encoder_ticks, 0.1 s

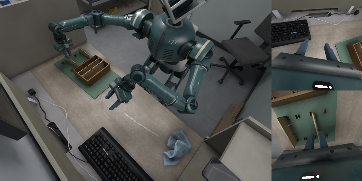R joints 71 68 -59 73 -101 101 -92, 476 -518 99, 0 0 -100, 100 7 0, 18. L joints 75 19 -53 94 -127 89 33, 579 28 219, 56 -29 -77, -46 -89 0, 55. Torso joints 263. Base. Camera 767 301 812, -46 -32 -83, -65 76 6
2861,2819,1374,2874,903,3192,1001,18,2907,2269,1442,3121,603,3066,2418,55,263,0,0,2048

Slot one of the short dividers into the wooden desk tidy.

2838,2820,1369,2876,905,3165,1001,18,2907,2270,1442,3121,603,3066,2418,55,263,0,0,2048
